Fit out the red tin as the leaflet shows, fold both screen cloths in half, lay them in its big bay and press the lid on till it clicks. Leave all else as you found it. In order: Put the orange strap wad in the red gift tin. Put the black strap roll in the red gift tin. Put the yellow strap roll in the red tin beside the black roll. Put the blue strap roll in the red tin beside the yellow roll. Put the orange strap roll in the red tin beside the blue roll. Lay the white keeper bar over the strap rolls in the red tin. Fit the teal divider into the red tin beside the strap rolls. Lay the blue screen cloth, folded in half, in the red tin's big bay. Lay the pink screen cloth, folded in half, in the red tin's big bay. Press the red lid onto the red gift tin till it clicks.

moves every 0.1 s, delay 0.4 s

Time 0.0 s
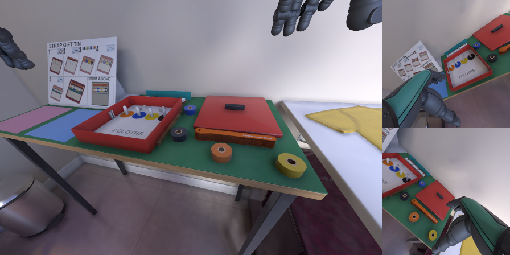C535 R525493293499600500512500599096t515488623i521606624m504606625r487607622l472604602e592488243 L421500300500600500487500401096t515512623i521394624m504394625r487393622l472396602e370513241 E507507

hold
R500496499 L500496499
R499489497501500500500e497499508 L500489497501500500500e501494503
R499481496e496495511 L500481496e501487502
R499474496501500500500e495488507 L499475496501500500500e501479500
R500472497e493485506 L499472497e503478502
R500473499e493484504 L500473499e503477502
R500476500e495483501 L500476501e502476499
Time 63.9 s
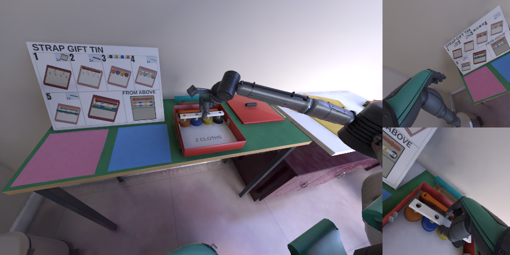C544 R516584367499600506480493598008t515531624i516563625m506545563r490542556l478542551e597536297 L385511283500600500535500406096t515512623i521394624m504394625r487393622l472396602e372526209 E478530

hold
hold
hold
hold
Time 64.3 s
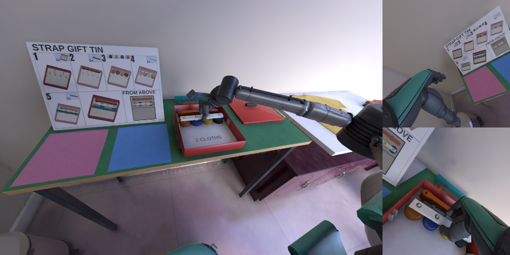C544 R516587367499600506481493598007t515531624i516563625m506545563r490542556l478542551e597536297 L385510283500600500535500406096t515512623i521394624m504394625r487393622l472396602e371526209 E478530

Rt501508498i501492498
R500501500t501500500i500499500
Rt500499500i500501500
Rt500499500i500502500
Rt500498500i500502500
Rt500497500i500502500
Rt500497500i500502500
Ri500502500m500500502r500499504l500499501
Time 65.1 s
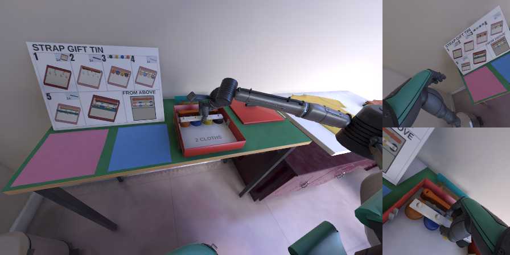C544 R516588367498600506480493598010t514530624i515565626m506545563r490542556l478542551e597537297 L385511283500600500535500406096t515512623i521394624m504394625r487393622l472396602e371526210 E478530

Rt501498500m500500506l501498505
Rr501497504l500499504
R500495500m500500505r500499505l500499503
R500487500499500500500m500501503r500500504l500500502
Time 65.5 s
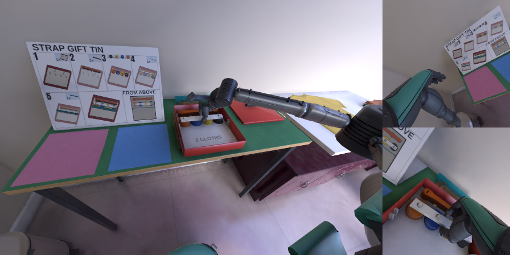C544 R516588367499600506481493598014t514527624i515567626m506545563r490542556l478542551e597537297 L385510283500600500535500406096t515512623i521394624m504394625r487393622l472396602e371526209 E478530

R500477500497500500500m500500502r500501503
R500468500496500500500m500500502r500500502l501500502
R499468500496500500500m500500502r500500502e496488504
R499475500497500499500m500500502l500500502
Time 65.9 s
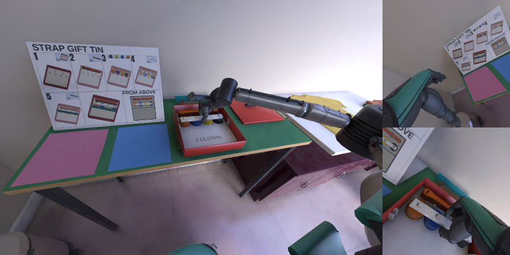C544 R516587367499600506481494598016t515526624i515569626m506544570r490539563l478540556e597536297 L385511283500600500535500406096t515512623i521394624m504394625r487393622l472396602e371526209 E478530

R500485500498500499500m500500502
R501493500l500500501
hold
Rm500499501
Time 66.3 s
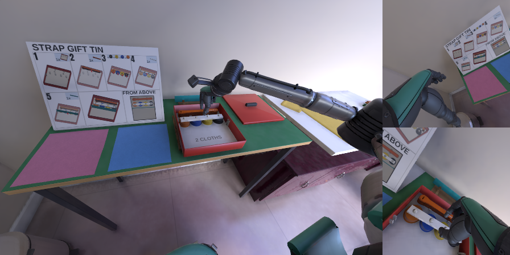C544 R516574367498600501481499598016t515525624i515569626m506544572r490540566l479539558e595532298 L385510283500600500535500406096t515512623i521394624m504394625r487393622l472396602e371526210 E478530

R500500500
Rt500498501i500502500m500500501
Rt500491502i500511502m499500509
Rt500478502i502520501m498513533
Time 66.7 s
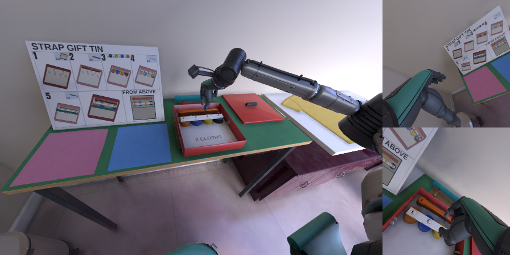C544 R516571366499600500480500598016t515525624i515569626m506544574r490540566l478539559e595531298 L385510283500600500535500406096t515512623i521394624m504394625r487393622l472396602e371526210 E478530

Rt500472500i505530499m499541547
Rt500472497i507525497m500555538
Ri506516497m502544516
Rm502526502
Rm501512499
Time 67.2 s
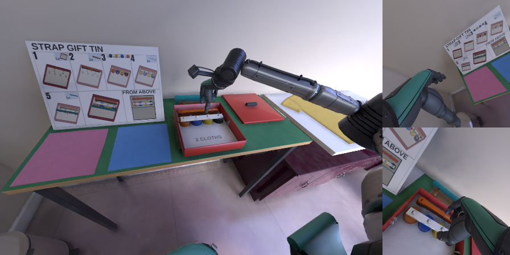C544 R516572367499600500480500598054t515505626i517590627m505556609r490540566l478540559e595531299 L385510283500600500535500406096t515512623i521394624m504394625r487393622l472396602e371526210 E478530

hold
R499495502t500505501i500494501m500492500
R499488505t500511501i500488501m500487500
R498486515501500500500t500514501i500488500m500487500
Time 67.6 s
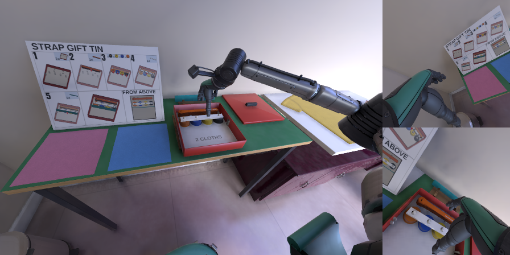C544 R516572367499600500480500598096t515488623i523606624m506604625r490540566l478539559e595531298 L385510283500600500535500406096t515512623i521394624m504394625r487393622l472396602e372526210 E478530

R495490530t500513500i501489500m500488500
R494497542502500501500t500512500i501488500m500488500
R494502547t500513500i500487500m500488500
R494505549502500500500t500513500i500488500m500488500e472500516
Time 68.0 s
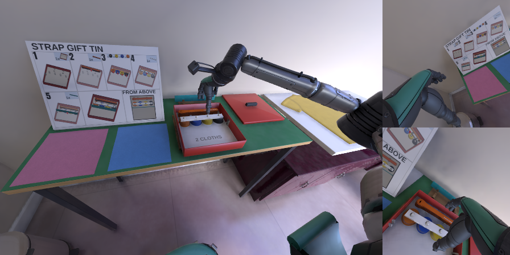C544 R515568370499600500480500598081t515498624i523594625m506593625r490540566l478539559e593531300 L385510283500600500535500406096t515512623i521394624m504394625r487393622l472396602e371526210 E478530

R493508548503500500500t500511500i500488500m500488500e469500516
R494511546504501501500t500510500i500488500m500488500e469503514
R495514543t500509500i500488500m500488500
R496513536t500510500i500495500m500495500
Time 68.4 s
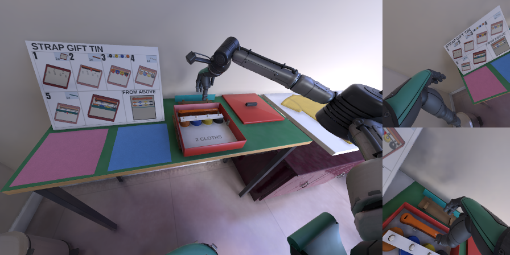C544 R513568389498600501480499598050t515514624i524579625m506578625r490540566l478539559e582531307 L385510283500600500535500406096t515512623i521394624m504394625r487393622l472396602e371526210 E478530

R496511526502500500500t500508500i500495500m500496500
R498507515t500502499m500497499
R500502506502500500500t500501500i500498500m500498500
Rt500502500i500499500m500499500
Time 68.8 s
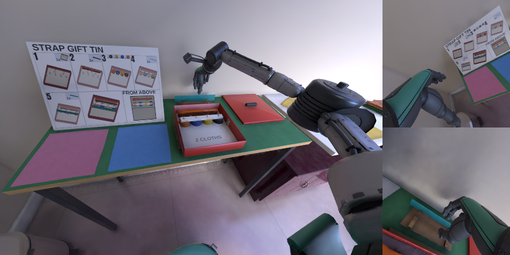C544 R511573405497600503481496598026t515524624i524566625m506565625r490540566l478540559e572532312 L385510283500600500535500406096t515512623i521394624m504394625r487393622l472396602e371526210 E478530

Rt501509498i499496499m500497499r500500498l501500499
R500500500t501500500i500499500m499500500r500501500l501500501
R499504501t500499500m500501500r500500501
R499511501500499500500r500500501
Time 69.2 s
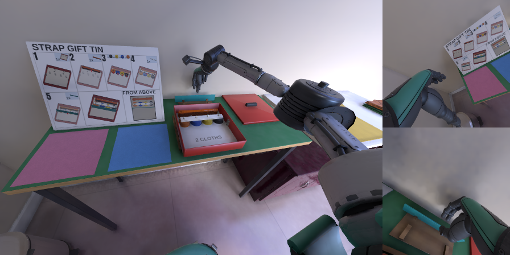C544 R510575411497600505481494598018t515530624i524563625m506562625r490540566l478539559e565534314 L385510283500600500535500406096t515512623i521394624m504394625r487393622l472396602e371526209 E478530

R500517500
R500520500500499500500
R500518500
R500516500
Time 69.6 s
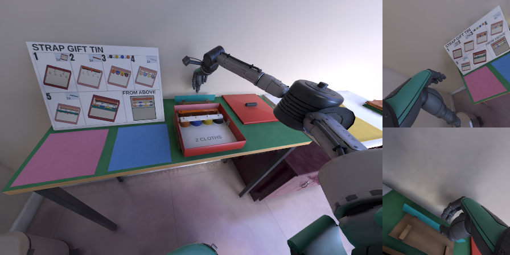C544 R510577411497600505481494598015t516532624i524562625m506562625r490540566l479539560e565534314 L385510283500600500535500406096t515512623i521394624m504394625r487393622l472396602e371526209 E478530

R500510500
hold
hold
Rt500501500i500497500m500498500
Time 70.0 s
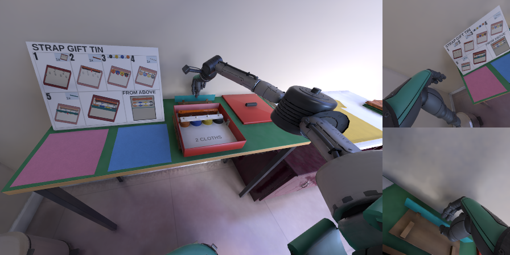C544 R510586411497600505480494598016t515531624i524562625m506563625r490540566l479539560e564538314 L385510283500600500535500406096t515512623i521394624m504394625r487393622l472396602e371526209 E478530

Rt500503500i500495500m500496500
R500500500i500495500
Rt500503501i500494500m500496501
Rt499503501i500494500m500496501
Rt499504500i500494500m500495500
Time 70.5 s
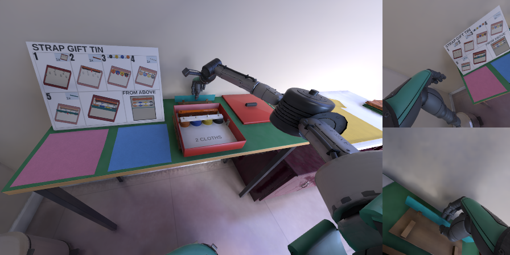C544 R510587412497600505480494598014t515532624i524560626m506562625r490540566l479539560e564538314 L385510283500600500535500406096t515512623i521394624m504394625r487393622l472396602e371526210 E478530

Rt500506500i500498500m500494500
Rt500506499m500495499
Ri498495498m500498498r500500499l500500499
Rt501509496i498492497m499497497r500500497l500500497
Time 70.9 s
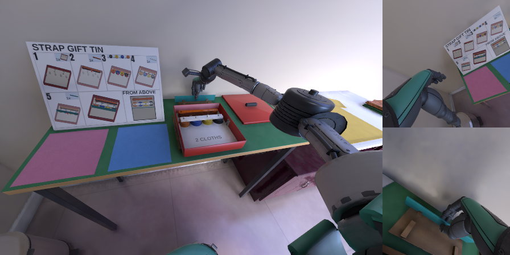C544 R510587412497600505480494598006t515535625i524554626m506557626r490540566l479539560e564539314 L385510283500600500535500406096t515512623i521394624m504394625r487393622l472396602e371526209 E478530

Rt502513495i498490497m499495497
Ri498491497r500500497l500500497
Rm500494498r500500497
Rr500500497l501501498
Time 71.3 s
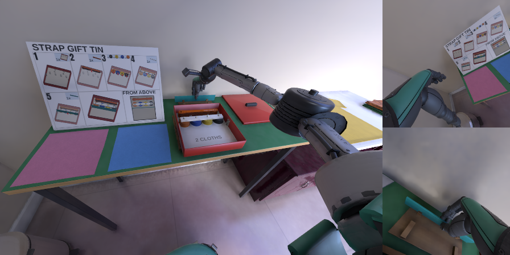C544 R510587412497600505480494598001t515538625i524553626m507554625r490540566l479540559e564538314 L385510283500600500535500406096t515512623i521394624m504394625r487393622l472396602e371526210 E478530

Rr500500497l501501498
R500498499
R500489499t501513495m499495497r500501497l500500498
R500478498
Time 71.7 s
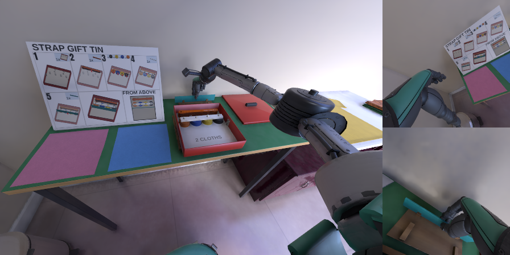C544 R510587412497600505480494598000t515538624i524552626m506553625r490540561l479540555e564539314 L385510283500600500535500406096t515512623i521394624m504394625r487393622l472396602e371526209 E478530

R501469490r500501498l500500498e512485498
R503467478
R506478464r499501498l500501499
R508492452
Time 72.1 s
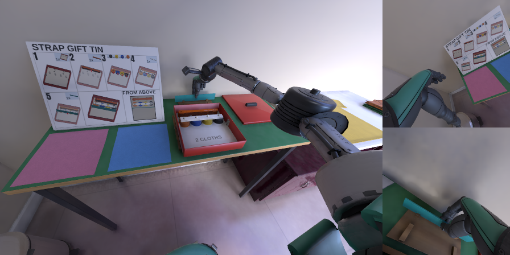C544 R510582411497600505480494598000t515538624i524551626m506553625r490541558l479541553e565537314 L385510283500600500535500406096t515512623i521394624m504394625r487393622l472396602e371526209 E478530

R509500447
R509501446r500502499l500501499
R509500446498499500500e534497479
R509500446e531496478
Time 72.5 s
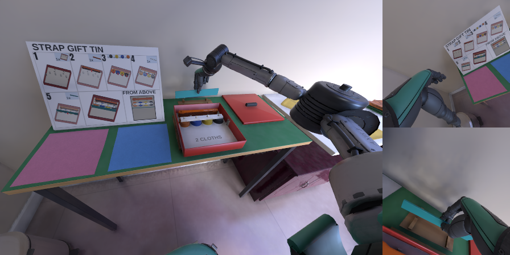C544 R512573397497600506480493598000t514538624i524551626m506553625r490542556l478541552e579533309 L385510283500600500535500406096t515512623i521394624m504394625r487393622l472396602e371526210 E478530

R509500448e528498478
R508500452e524499479
R506500462
R504500474
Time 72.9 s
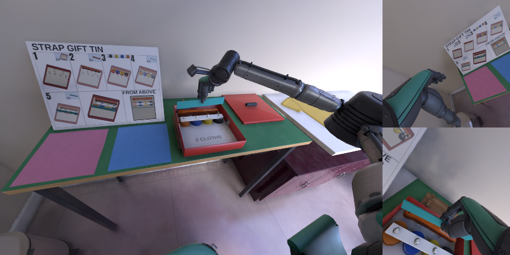C544 R515573374498600506479494598000t514538624i524551626m506553625r490543556l478542551e594533300 L385510283500600500535500406096t515512623i521394624m504394625r487393622l472396602e372526210 E478530

R502501487
hold
hold
R500499500
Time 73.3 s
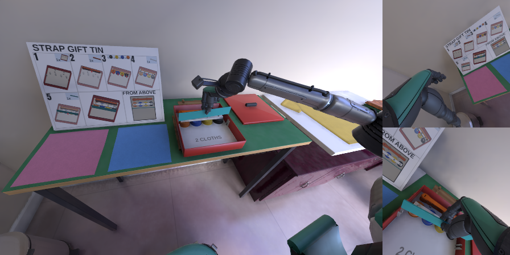C544 R518573358498600506479494598000t514538624i524551626m506553625r490543556l478542551e601533293 L385511283500600500535500406096t515512623i521394624m504394625r487393622l472396602e371526210 E478530

R500499500
R501500502499504503500
R501502503498507505500
R501505502498506504500
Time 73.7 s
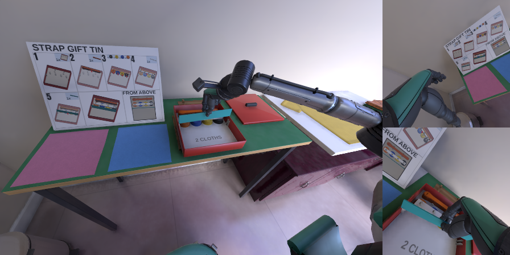C544 R518573357498600505479495598000t514538624i524551626m506553625r490543556l478542551e602533292 L385511283500600500535500406096t515512623i521394624m504394625r487393622l472396602e371526209 E478530

R500508501
R501506500
R501503500501500499500
R501502500501500498500
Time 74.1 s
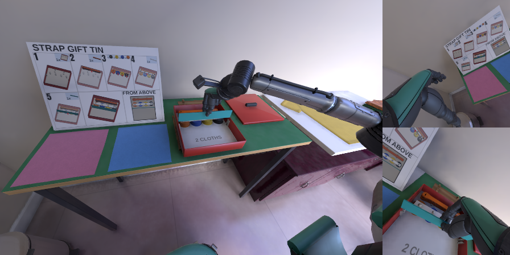C544 R518574358493600504485496599000t514538624i524551626m506553625r490543556l478542551e602533292 L385511283500600500535500406096t515512623i521394624m504394625r487393622l472396602e371526209 E478530

R499503499501500497500
R498503499501500497500
R498502499501500497500
hold
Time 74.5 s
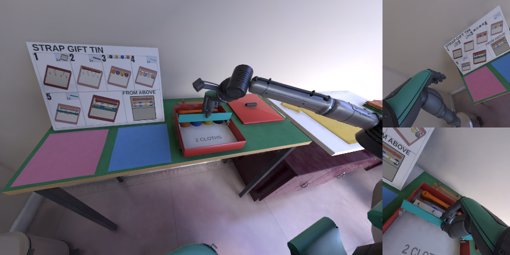C544 R519576358494600504487495599000t514538624i524551626m506553625r490543556l478542551e602533292 L385511283500600500535500406096t515512623i521394624m504394625r487393622l472396602e371526209 E478530

hold
Rt503513496
R500500500
hold
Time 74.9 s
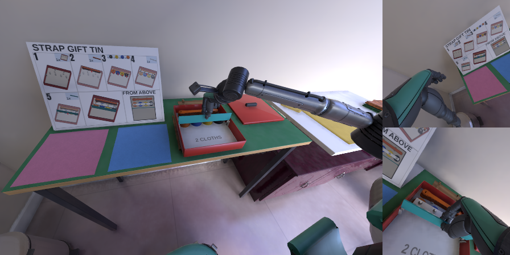C544 R518578358498600505486495599000t514538624i524551626m506553625r490543556l478542551e601534293 L385511283500600500535500406096t515512623i521394624m504394625r487393622l472396602e371526209 E478530

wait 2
R500500500
R499502500500501501500
R499504500
R499505499
R499505499
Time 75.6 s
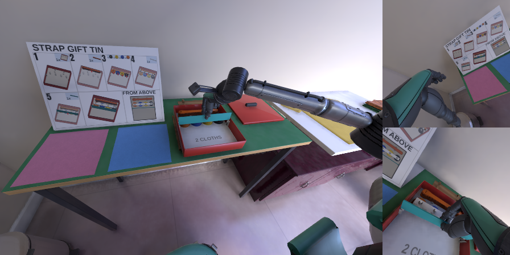C544 R518578358498600505486495599000t514538624i524551626m506553625r490543556l478542551e600534294 L385511283500600500535500406096t515512623i521394624m504394625r487393622l472396602e371526209 E478530

R499505500
R498505500
R499505499
R499505499
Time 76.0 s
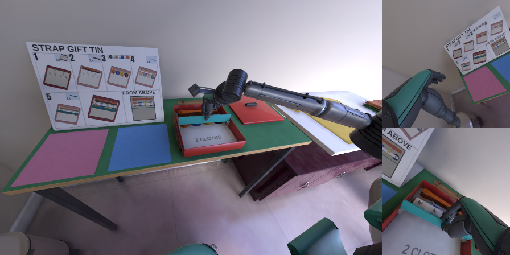C544 R518580358497600505488495599000t514538624i524551626m506553625r490543556l478542551e600534293 L385511283500600500535500406096t515512623i521394624m504394625r487393622l472396602e371526209 E478530

R499505499
R500505500
R500505500
R500505500
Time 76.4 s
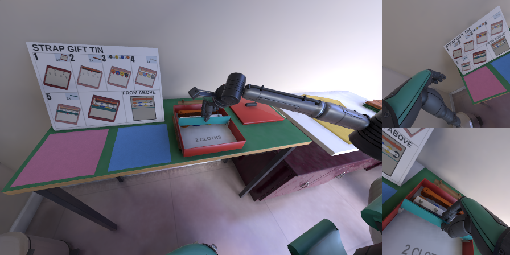C544 R518582358497600505487495599000t514538624i524551626m506553625r490543556l478542551e600535293 L385511283500600500535500406096t515512623i521394624m504394625r487393622l472396602e371526209 E478530

R500504500
R500504500
R500505500
R500505500
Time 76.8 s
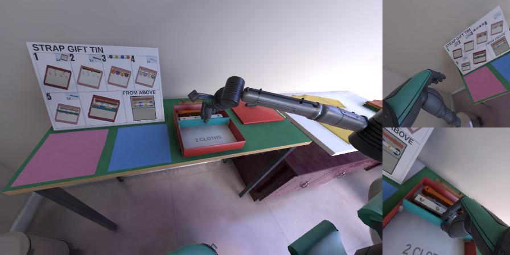C544 R518584358497600505487495599000t514538624i524551626m506553625r490543556l478542551e600535294 L385511283500600500535500406096t515512623i521394624m504394625r487393622l472396602e371526209 E478530

R500503500
hold
hold
hold
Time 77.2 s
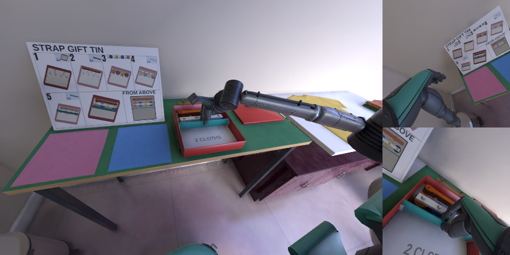C544 R518586358497600505487495599000t514538624i524551626m506553625r490543556l478542551e600536294 L385511283500600500535500406096t515512623i521394624m504394625r487393622l472396602e371526209 E478530

Li501500500r500508501l500501501
Li502500500m501500500r500538496l502520507
Li502500500m502500500r502563471l505552498
Lr502552451l507562471
Rt503513496i497492497 Lr502525452l505540452
Lr501504474l502512464
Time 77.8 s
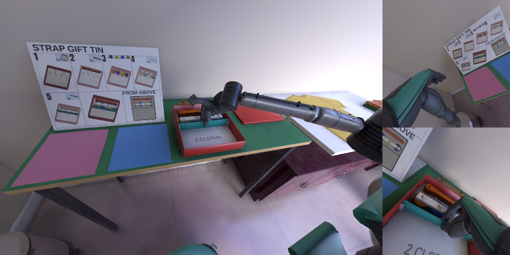C544 R518587358497600505487495599000t514538624i524551626m506553625r490543556l478542551e600536294 L385511283500600500535500406096t515512623i521394624m504394625r488395622l472396602e371526209 E478530

Ll500499483
Lr500500498
R501501500t502507498i499496499m500497499 L503504502t500495501i500509501m500506500r500500498l500500497
Rt501500500i501500500m500499500 L508511507500501500500t500489501i500514501m500511500e499502495
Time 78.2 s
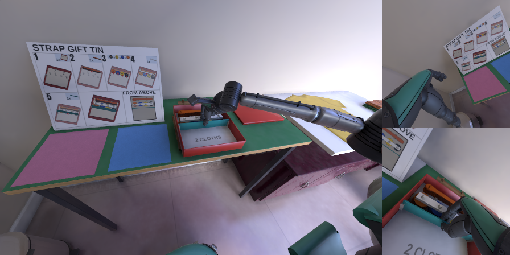C544 R518587358497600505487495599000t514538624i524551626m506553625r490543556l478542551e600536294 L385511283500600500535500406096t515512623i523394624m506394625r490460571l479463569e371526210 E478530

R500496500t500499500i500501500m500501500e500497500 L515521512500502499500t500489501i501514500m500512500e498502492
R499488500t500498500i500505501m500502500e501494500 L522530518501503498500t500487500i501511500m500512500
R494479497500499500500t500501500i500501500m500500499e498493502 L526535521501503498500t500488500i500505500m500512500
R485476490499498501500t500501499i501505501m500501500e494495506 L527538522501503498500t500494500i500506500m500510500
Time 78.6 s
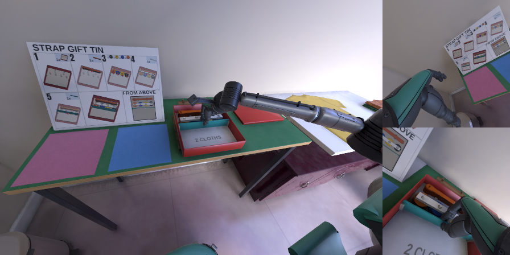C544 R518587358497600505487495599000t514538624i523551626m506553625r490543556l478542551e600536294 L386511283500600500535500406096t515511623i523397625m506395625r490460567l478461560e371526209 E478530

R474479484499497502500t500495499i500507499m500506500r500499501l500499501e490496510 L527538522501504498500t500494500m500505500
R465490479499496503500t501489499i500518498m500512500r500499502l501497503e484498514 L527540522501504498500i500502500m500501500
R461497477498495504500t501484500i500519499m500516500r500498506l501497506 L527539523502503498500t500486499i499505500m500505499r500500498l501499498
R460501476498495504500t501483501i500516500m500518501r500499504l500499504 L528539523502503498500t500499500i500501500m500501500r500500501l501500500
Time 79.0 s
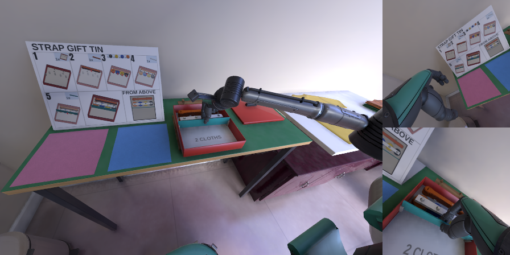C544 R517582358497600505487495599003t514535625i523551626m506555625r490543556l478542551e600534294 L394523290502600501532500405067t515495624i524413625m506411625r490460566l478461560e371528208 E478530

R461503475498496503500t500484500i500516500m500517500r500499506l500500502 L528539522501504497500t500502500r500500501
R461506476498495503500t500491500r500499505l500500502 L528539522501504497500
R462509477498495503500i501507500r500498503e476504515 L527539522501503498500t500502500
R465512479498496503500r500500502e476504513 L528539523501503498500
